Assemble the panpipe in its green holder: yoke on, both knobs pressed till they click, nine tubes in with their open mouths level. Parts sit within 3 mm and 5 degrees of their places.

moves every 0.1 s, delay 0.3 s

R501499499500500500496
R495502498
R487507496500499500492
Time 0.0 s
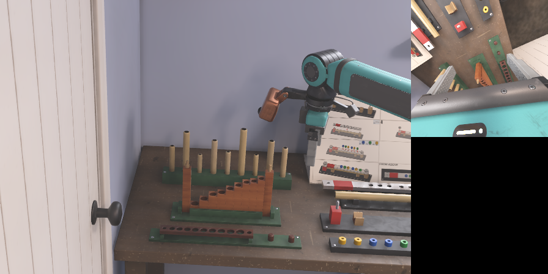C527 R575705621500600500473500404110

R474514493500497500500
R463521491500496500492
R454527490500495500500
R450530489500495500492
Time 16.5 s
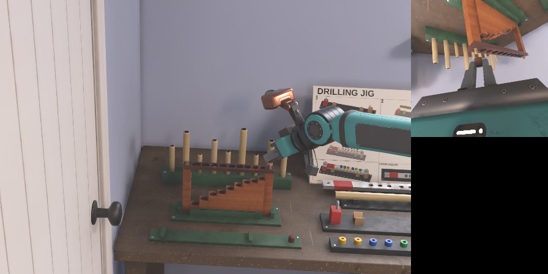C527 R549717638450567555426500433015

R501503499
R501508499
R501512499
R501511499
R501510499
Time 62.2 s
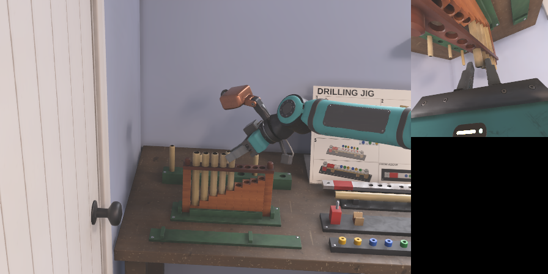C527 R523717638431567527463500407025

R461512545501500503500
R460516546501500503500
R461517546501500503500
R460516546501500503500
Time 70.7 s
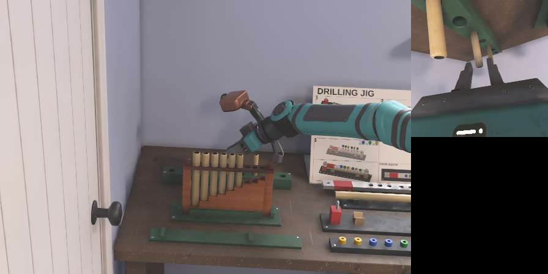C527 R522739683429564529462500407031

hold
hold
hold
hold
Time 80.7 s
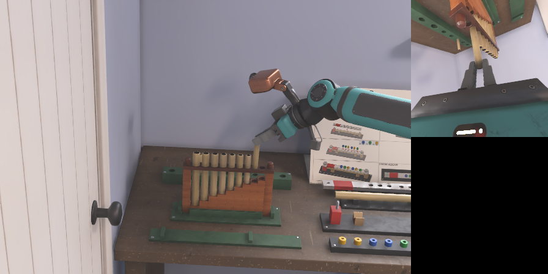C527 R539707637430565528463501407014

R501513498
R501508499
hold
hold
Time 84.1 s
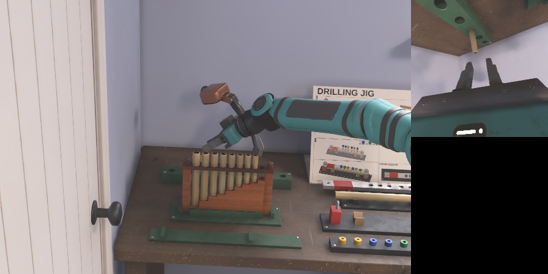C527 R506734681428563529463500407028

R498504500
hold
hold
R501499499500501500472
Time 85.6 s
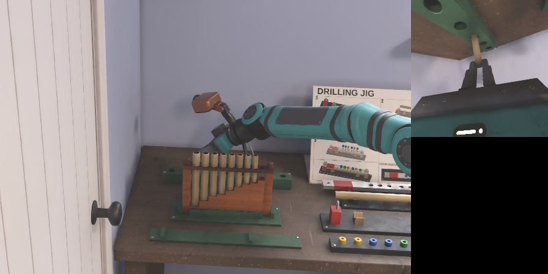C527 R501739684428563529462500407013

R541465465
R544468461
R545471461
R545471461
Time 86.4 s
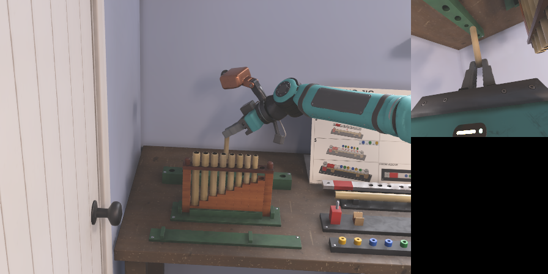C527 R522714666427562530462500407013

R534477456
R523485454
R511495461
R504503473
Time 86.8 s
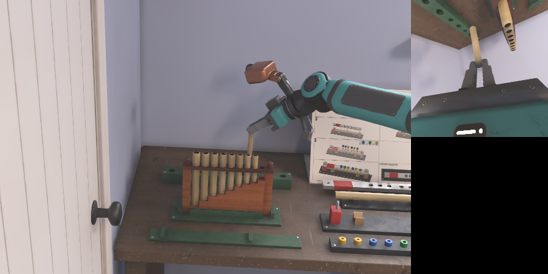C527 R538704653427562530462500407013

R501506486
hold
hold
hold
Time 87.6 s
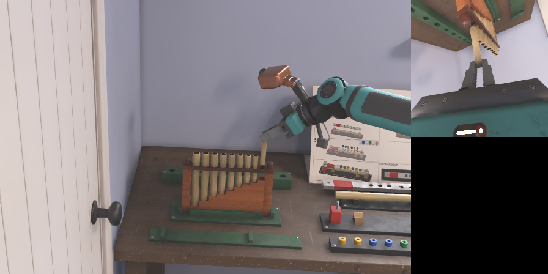C527 R544702638428562529462500407013

R501524499
R501523499
R501521499
R501518498
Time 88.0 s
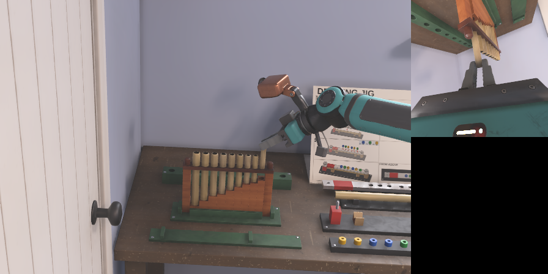C527 R544709638428562529462500407013

R501513498
hold
hold
R501497499
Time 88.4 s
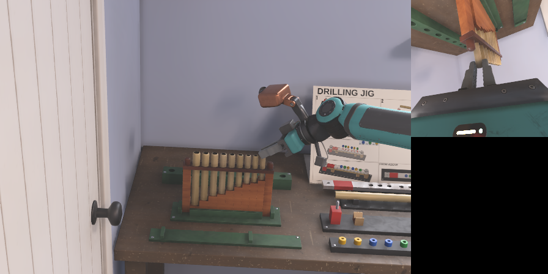C527 R544715637427561530462500407014

hold
hold
hold
R501500499
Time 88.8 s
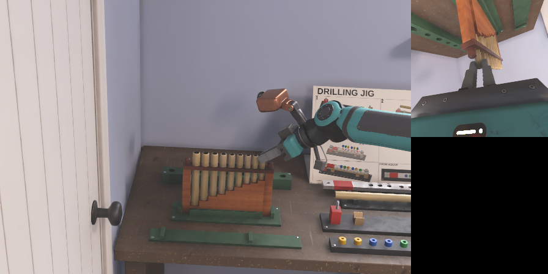C527 R544718638428563529462500407013

hold
hold
hold
R500499499501499500510
R500499499501499500509
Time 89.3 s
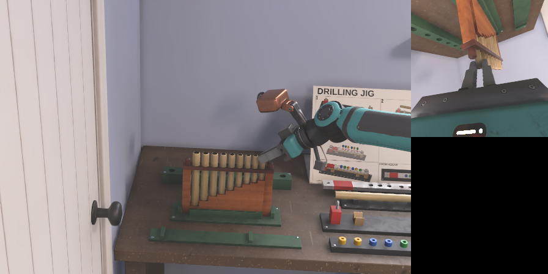C527 R544718638428562529462500407013

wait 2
R501497498
R502487498
R504476495500500500516
R514467485
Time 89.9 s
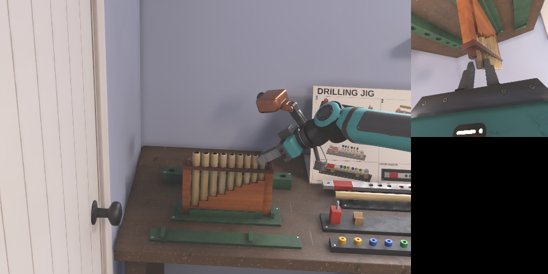C527 R544718638427562529463501407022

R526465472500500500532
R536466460
R541468455500500500517
R541472455
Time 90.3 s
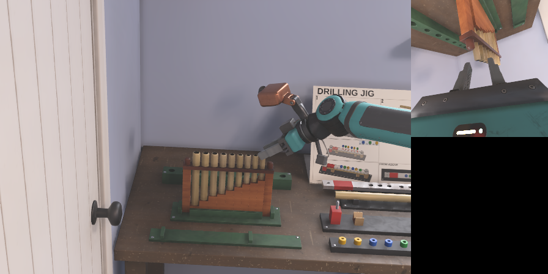C527 R545712636428563529463500407038

R539475458500500500506
R531480466
R522486475
R512492487
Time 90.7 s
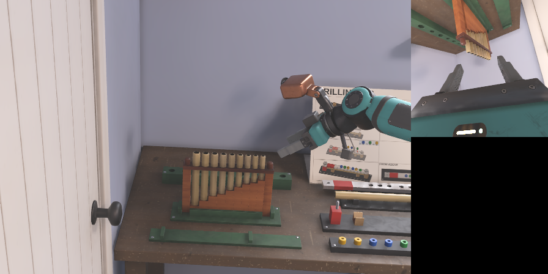C527 R558701622427562529463500407074

hold
hold
hold
hold
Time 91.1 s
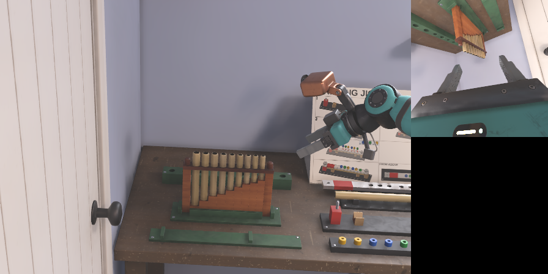C527 R567695612427562529463501407080

hold
hold
hold
hold
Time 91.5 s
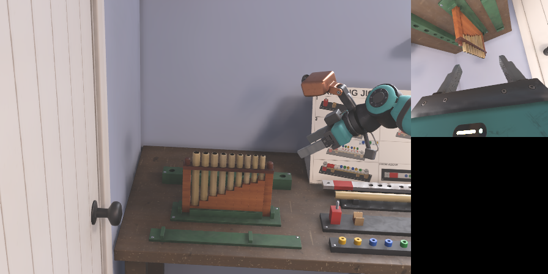C527 R567695612427562529463500407080

hold
hold
hold
hold
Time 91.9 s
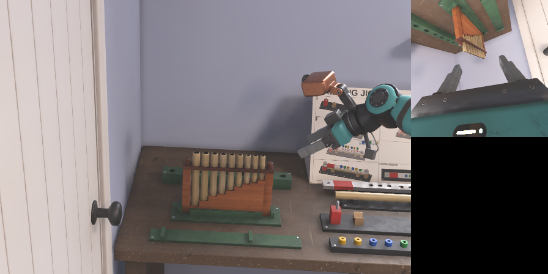C527 R567695612427562529463500407080

done
